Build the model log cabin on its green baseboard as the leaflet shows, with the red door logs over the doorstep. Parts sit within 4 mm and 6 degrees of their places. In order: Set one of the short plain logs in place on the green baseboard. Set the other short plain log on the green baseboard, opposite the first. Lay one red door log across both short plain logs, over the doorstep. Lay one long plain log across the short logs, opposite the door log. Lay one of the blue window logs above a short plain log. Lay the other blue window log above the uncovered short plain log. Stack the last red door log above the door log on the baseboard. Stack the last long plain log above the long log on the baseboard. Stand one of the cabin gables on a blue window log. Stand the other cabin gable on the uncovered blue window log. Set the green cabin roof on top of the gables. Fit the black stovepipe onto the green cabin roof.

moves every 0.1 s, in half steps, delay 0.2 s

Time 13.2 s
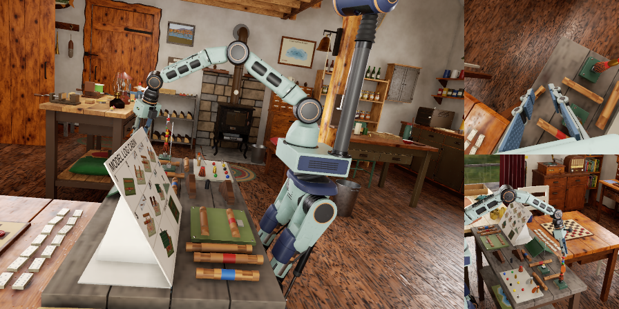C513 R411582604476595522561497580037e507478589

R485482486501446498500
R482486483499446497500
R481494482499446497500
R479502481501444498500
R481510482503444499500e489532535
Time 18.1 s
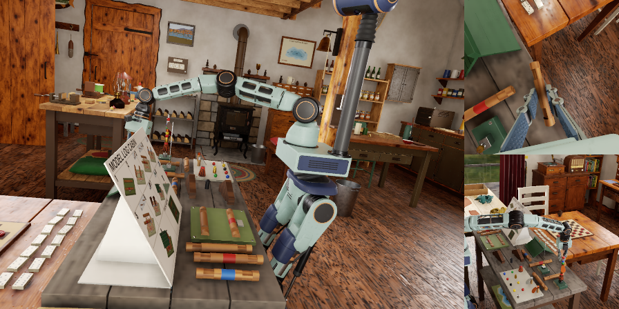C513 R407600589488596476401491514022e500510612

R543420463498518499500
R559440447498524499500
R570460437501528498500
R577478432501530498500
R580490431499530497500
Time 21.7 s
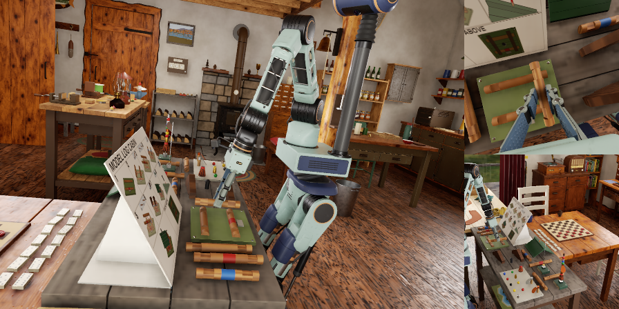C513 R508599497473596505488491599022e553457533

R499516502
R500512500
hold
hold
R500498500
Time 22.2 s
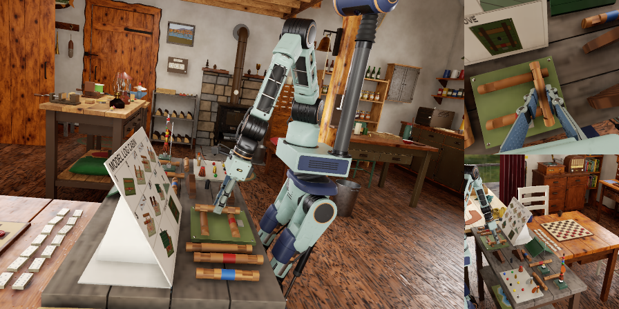C513 R508604497473596504488492599022e553460529

R500484500
R500476500
R500476500499498497500
R500486500
hold
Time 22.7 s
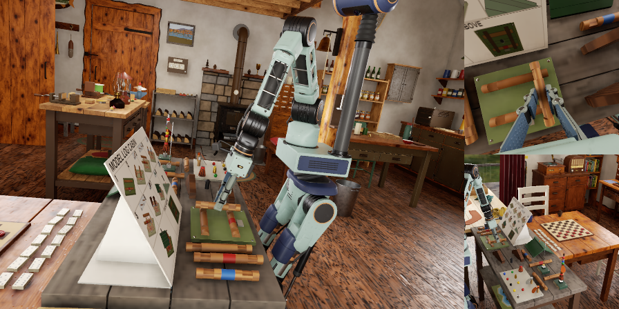C513 R508600497473596504487492599022e554458531

hold
hold
hold
R500512500501500503500
R498522499
R499524497501500503500
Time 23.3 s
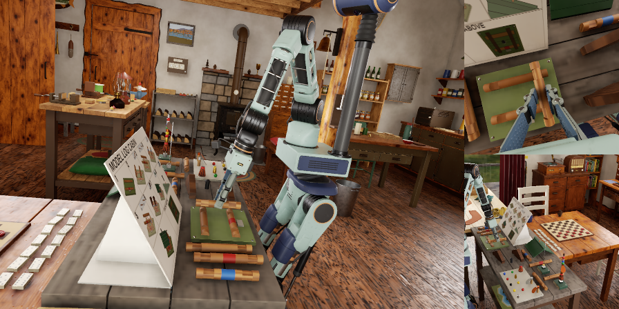C513 R508599497474596504487492599022e553457533

R500520500
R500514500
R500512500
hold
hold
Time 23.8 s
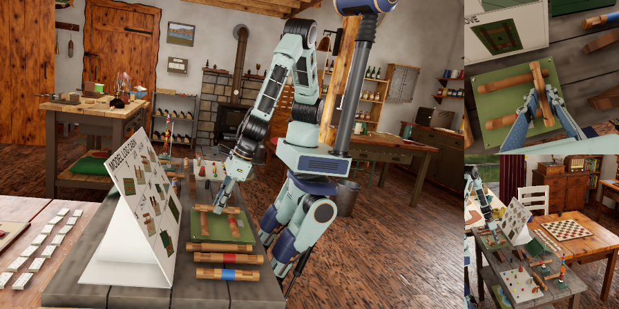C513 R508604497472596505487491599022e554460529

R500498500
R502486501
R502478501
R502478501499500497500
R501486498
hold
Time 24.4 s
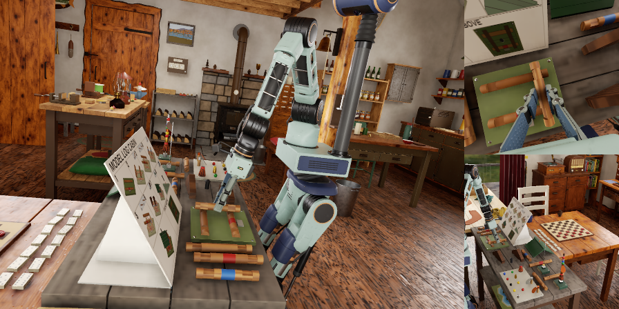C513 R508601497472596505487491599022e554458531

hold
hold
hold
R499510502501500503500
R499520502
R500522500
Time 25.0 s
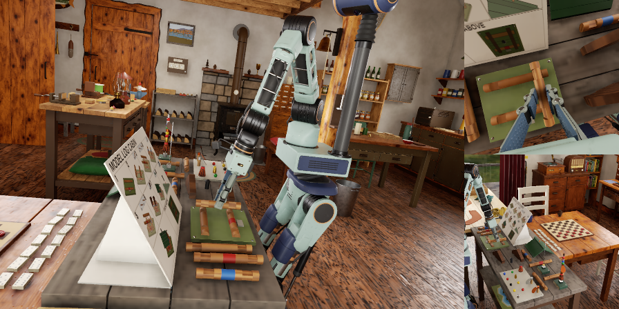C513 R508599497473596504487492599022e554457532

R500520500
R500514500
R500510500
R500512500
hold
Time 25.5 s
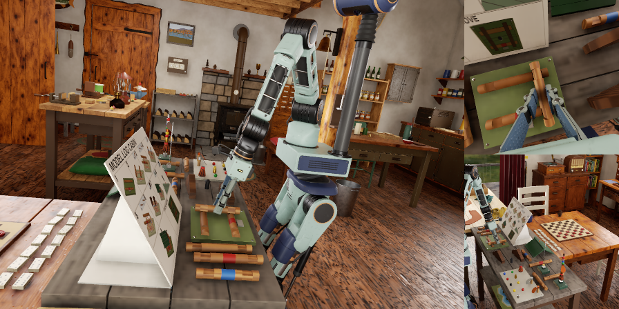C513 R508604497472596505487491599022e554460529

hold
R500506500496500500500
R499502502491500499500
R499500502482502499500
R498500503474502496500
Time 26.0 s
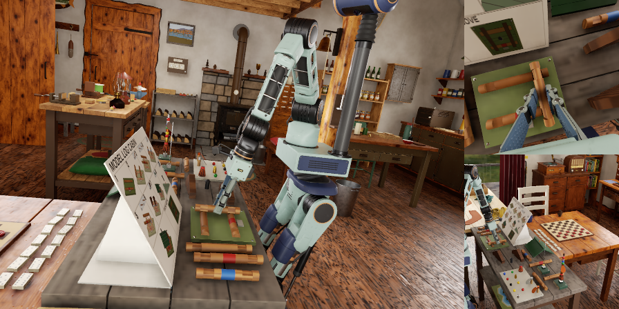C513 R508604497472596502487494599022e555460529

R499502506468500495500
R499502506465500496500
R500502504470500496500
R500502504476500497500e487500506
R499500502485500498500
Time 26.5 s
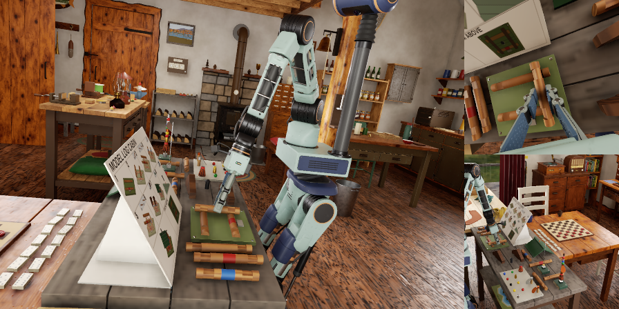C513 R508604498475594477488521597022e552456534

R500502500492500498510
R500502500497500501509
hold
R500500500500500500500
hold
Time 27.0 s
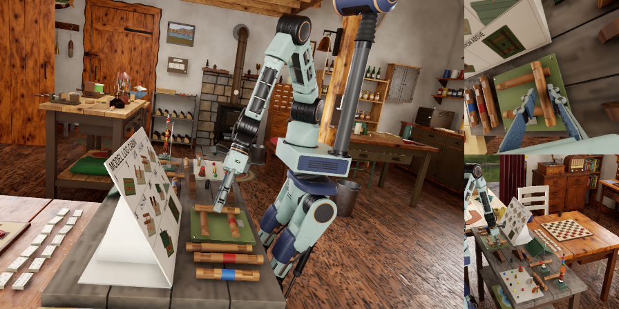C513 R508604499476591467488531594031e550457535

hold
hold
R501500498512500500500
R501500498522500502500
R500500496528498503500
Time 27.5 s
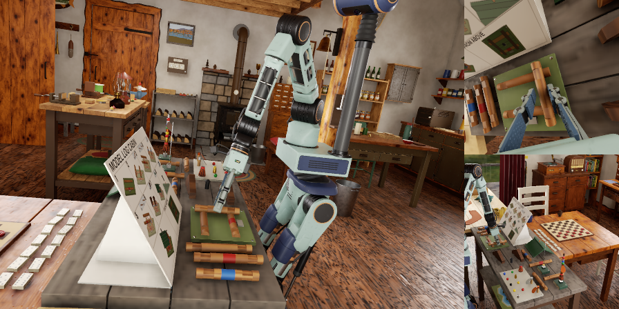C513 R508604499477592468488530595031e550457536

R500502496534498501500
R499502497537500503500
R499502497537500503500
R502502497531500502500
R498502499525500501500
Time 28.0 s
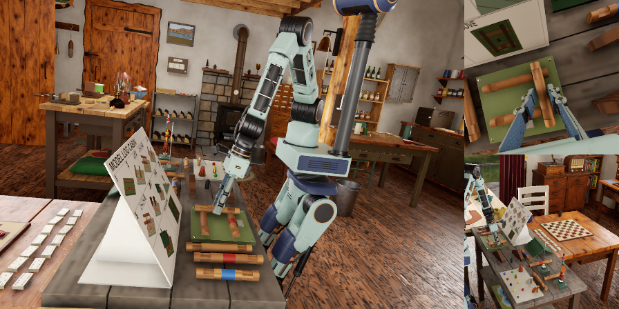C513 R508604498474596497487500599031e551458533

R500500500513500501500
hold
hold
R500500500500500500469
hold
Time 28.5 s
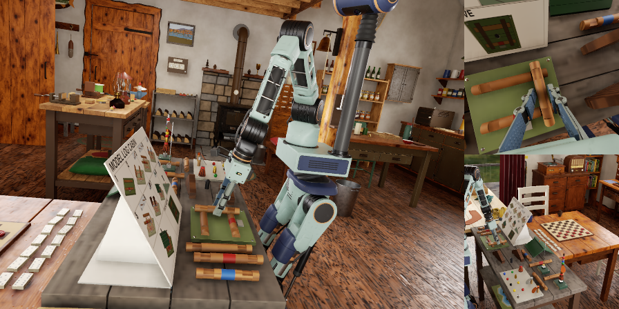C513 R508605498473596511487485598031e551462528

hold
hold
hold
hold
hold
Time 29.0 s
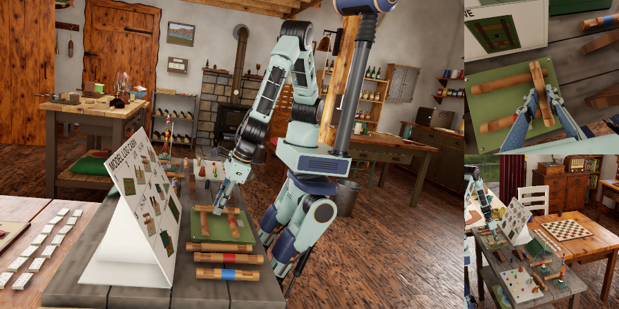C513 R508605498473596511487485598023e551462528

hold
R498502499487500499500
R497502501472500497500
R498502503467500497500
R499502502472500497500
R500502500483500497500
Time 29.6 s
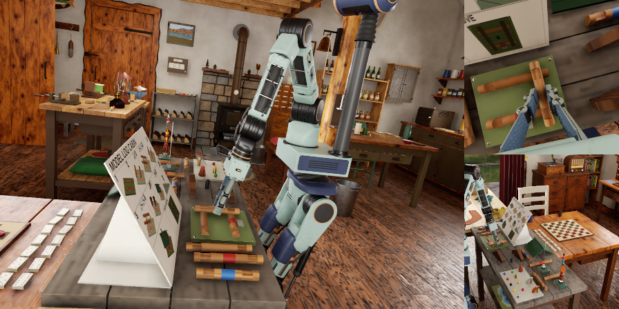C513 R508605498475597498487499599023e551460531

R499502502492500498500
hold
hold
hold
R500500500500500500512
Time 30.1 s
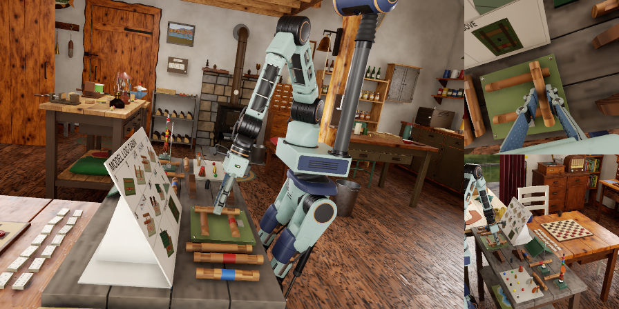C513 R508605498477596486486511598023e549457535

hold
hold
hold
hold
hold
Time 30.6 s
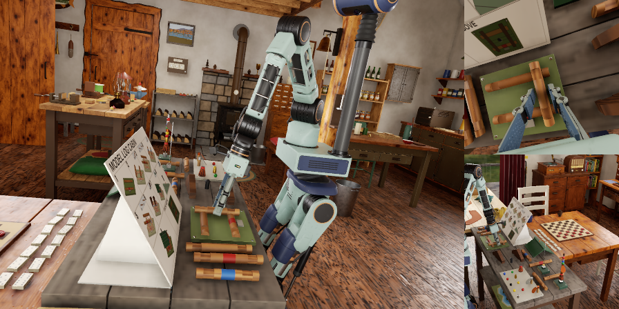C513 R508605498476596487487511599035e549458535

R500476500
R495452504
R483436520
R468434539500500500507
R457444558
R449458575
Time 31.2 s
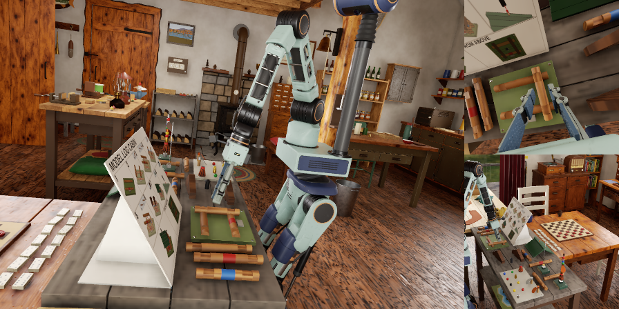C513 R506596500476596486487511599035e549452543

R447472582
R451482587
R456488590e481492572
R457490593e482496573
R459494597
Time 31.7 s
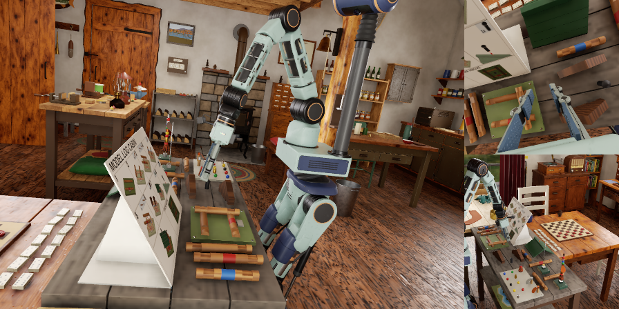C513 R491585522476596486487511599042e545445565

R461498598
R462498596
R465498595
R464500597502502504500
R465500598503502506500
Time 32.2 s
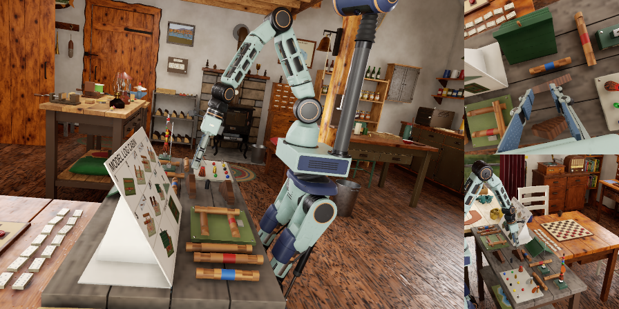C513 R480583549476596486487511599042e541445585

R467500596505502508500
R467502599504502509500
R467502599504500509500
R468502597504500509500
R468502597504502509500
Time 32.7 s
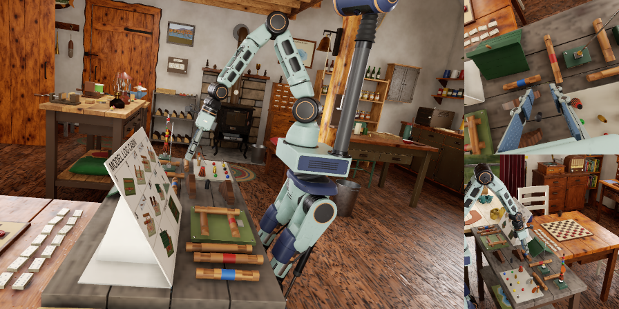C513 R471584576470595489487508599042e541446600

R465502598504502509500
R467504596504502509500
R467508596504502509500
R465512595504500509500
R462518592504500509500
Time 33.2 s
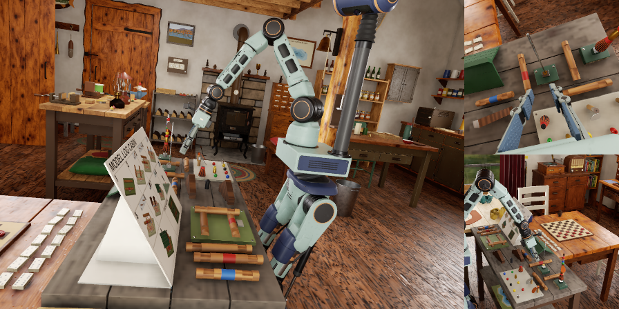C513 R462584600462592492488504599042e542450615

R460530583503502506500
R458538571503502506500
R465540544
R476536521502500504500
R487522506
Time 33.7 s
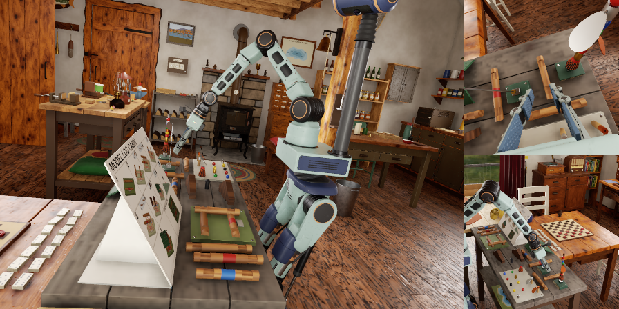C513 R450592625456589494488500599042e539460631

hold
hold
hold
hold
R489510498
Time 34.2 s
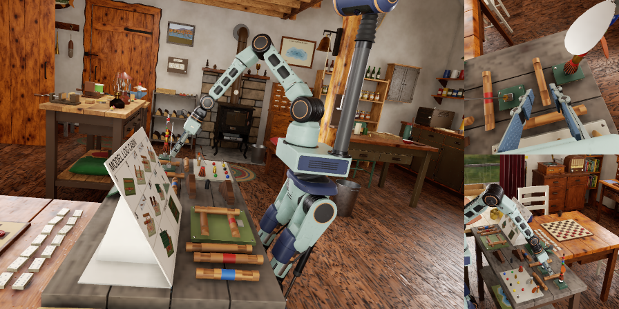C513 R448596627455589495488499599042e535465632

R478522498
R475534499
R478538498499500502500
R480534498
R485526498
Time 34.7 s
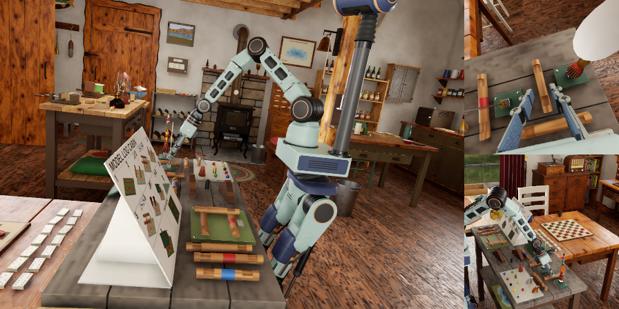C513 R444601627455589495488500599042e531469632

R491518499
R494512499
R497506501
hold
R500500500
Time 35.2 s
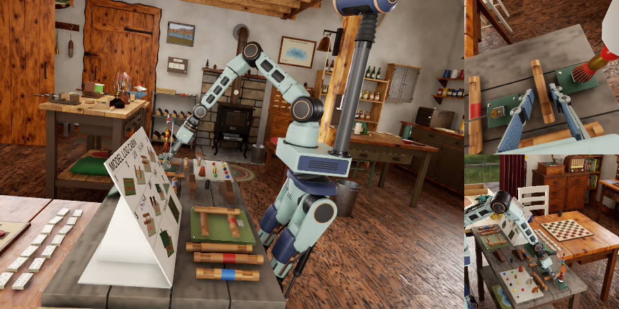C513 R440608626454589494488500599042e525474632

R500500500500500500460
R500500500500500500460
R500500500500500500460
hold
hold
hold
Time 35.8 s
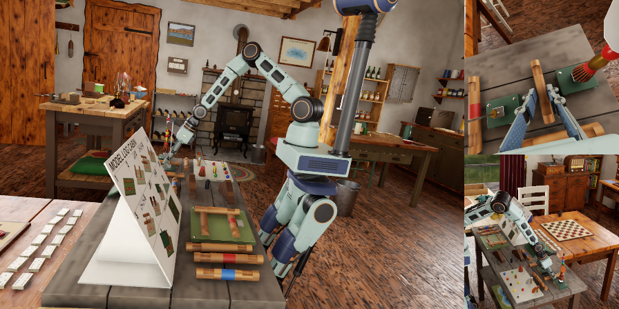C513 R441608626454589494488500599023e525474632

hold
hold
R500472500
R500442500e535472511
R500416500e551462516
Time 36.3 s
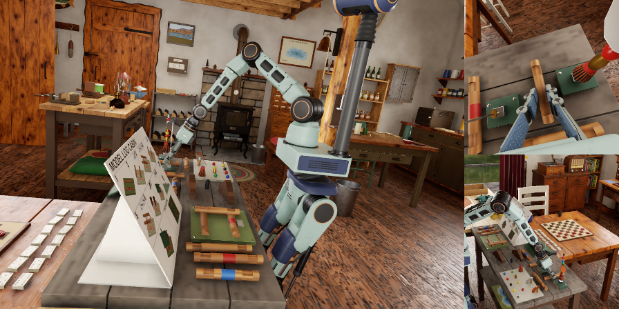C513 R440608626454589494488500599022e525474632

R500404500e556456512
R501396498e556456507
R500396500e555458502
R498396499498498499500
R499396497
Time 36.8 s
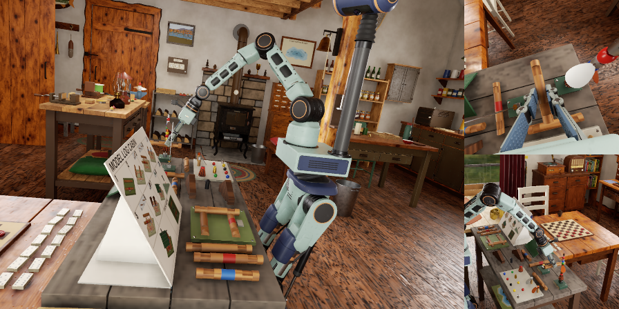C513 R441582626454589495488500599022e538463633

R503396490
R505400480
R510412459
R518426438
R526448420
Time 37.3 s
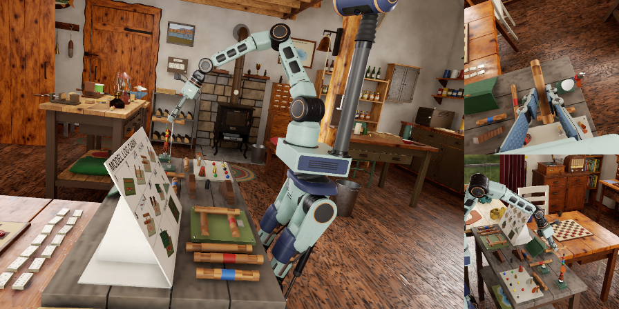C513 R441553623454589494488500599022e551452630

R530468409
R532486403e521472445
R535500402e516476449
R535510402e511480446
R533516404e507484448
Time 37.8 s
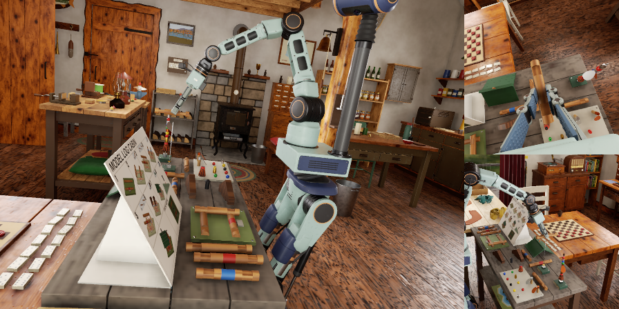C513 R450543599454589494487500599022e560442614

R535520402e503488451
R535524405e502490453
R536526407e499494455
R537528406e497496459
R538530408e492498463
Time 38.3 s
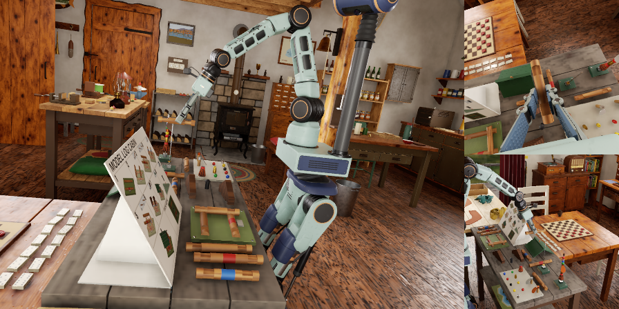C513 R460548572454589494487500599022e562437599

R540532408500500500500e487500462
R542532409
R544532410
R543532411
R545532413
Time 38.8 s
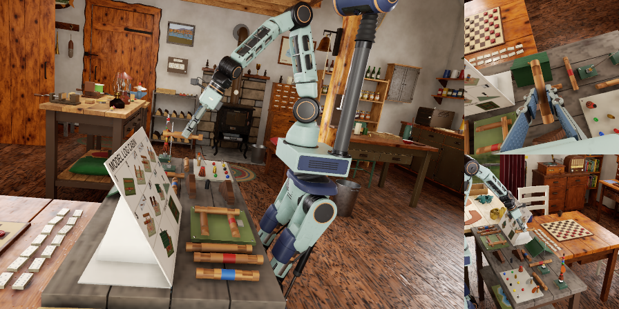C513 R471557546454589494487500599022e559437588

R548532410
R548528410
R548526410
R548524410500498500500e469518458
R550522411e468522456
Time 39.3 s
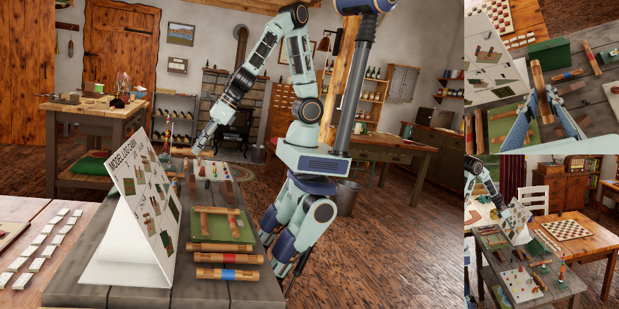C513 R484565522454589494487500599022e553439577

R551522409e471524451
R551524409
R550526411
R549528413
R550534416
